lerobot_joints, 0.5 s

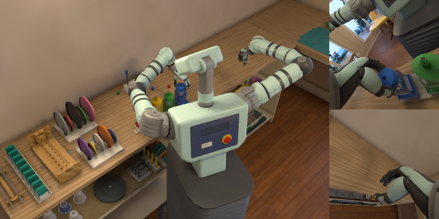R joints 70 114 -60 113 104 -58 50, 484 -459 202, 1 0 -100, 99 -13 1, 30, tips 13 18 104, 20 61 105, 6 61 105. L joints 87 17 -49 65 142 -117 -33, 478 -71 132, 0 0 -100, 74 67 0, 48, tips 14 -8 105, 20 -69 105, 5 -68 105. Torso joints 187. Base. Camera -902 561 1361, 68 -26 -68, -36 -93 0
{"right_j1.pos": 69.9, "right_j2.pos": 114.4, "right_j3.pos": -60.3, "right_j4.pos": 112.7, "right_j5.pos": 103.9, "right_j6.pos": -57.6, "right_j7.pos": 50.1, "right_grip.pos": 38, "right_thumb_x.pos": 13.1, "right_thumb_y.pos": 17.9, "right_thumb_z.pos": 104.4, "right_index_x.pos": 19.7, "right_index_y.pos": 61.0, "right_index_z.pos": 105.1, "right_middle_x.pos": 5.7, "right_middle_y.pos": 60.6, "right_middle_z.pos": 105.4, "left_j1.pos": 87.4, "left_j2.pos": 17.0, "left_j3.pos": -49.1, "left_j4.pos": 65.1, "left_j5.pos": 142.3, "left_j6.pos": -116.9, "left_j7.pos": -33.4, "left_grip.pos": 60, "left_thumb_x.pos": 13.6, "left_thumb_y.pos": -7.7, "left_thumb_z.pos": 104.6, "left_index_x.pos": 20.1, "left_index_y.pos": -68.6, "left_index_z.pos": 105.4, "left_middle_x.pos": 5.2, "left_middle_y.pos": -68.2, "left_middle_z.pos": 105.0, "t1.pos": 187.2, "forward.pos": 0.0, "left.pos": 0.0, "turn_left.pos": 0.0}

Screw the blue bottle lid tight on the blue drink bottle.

{"right_j1.pos": 69.9, "right_j2.pos": 114.3, "right_j3.pos": -60.3, "right_j4.pos": 112.7, "right_j5.pos": 103.9, "right_j6.pos": -57.7, "right_j7.pos": 50.1, "right_grip.pos": 37, "right_thumb_x.pos": 13.0, "right_thumb_y.pos": 18.1, "right_thumb_z.pos": 104.4, "right_index_x.pos": 19.6, "right_index_y.pos": 61.0, "right_index_z.pos": 105.0, "right_middle_x.pos": 5.7, "right_middle_y.pos": 61.5, "right_middle_z.pos": 105.5, "left_j1.pos": 86.9, "left_j2.pos": 17.4, "left_j3.pos": -49.0, "left_j4.pos": 66.0, "left_j5.pos": 141.2, "left_j6.pos": -115.4, "left_j7.pos": -32.3, "left_grip.pos": 66, "left_thumb_x.pos": 13.6, "left_thumb_y.pos": -4.7, "left_thumb_z.pos": 104.6, "left_index_x.pos": 20.4, "left_index_y.pos": -71.5, "left_index_z.pos": 105.2, "left_middle_x.pos": 5.2, "left_middle_y.pos": -70.8, "left_middle_z.pos": 105.1, "t1.pos": 187.3, "forward.pos": 0.0, "left.pos": 0.0, "turn_left.pos": 0.0}
